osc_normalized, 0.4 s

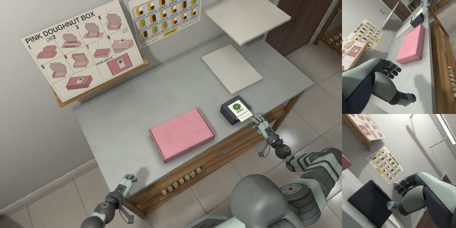R 471 -422 885, 87 8 -49, 49 5 87, 30, tips 13 18 104, 18 61 105, 4 61 105, -11 61 102. L 414 243 982, 13 -12 -98, -70 69 -17, 59, tips 13 -4 104, 18 -76 105, 3 -76 105, -10 -76 102. Base. Camera 105 139 1987, 47 -17 -86, -44 -89 -7

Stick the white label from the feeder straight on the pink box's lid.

[0.208, 0.022, -0.060, 0.007, -0.047, -0.005, 0.26, 0.000, 0.000, 0.000, 0.000, 0.000, 0.000, 0.000, 0.000, 0.000, 0.000, 0.000, 0.000, -0.002, 0.001, 0.001, 0.000, 0.000, 0.000, -0.48, 0.000, 0.000, 0.000, 0.000, 0.000, 0.000, 0.000, 0.000, 0.000, 0.000, 0.000, 0.000, 0.000, 0.000, 0.000]
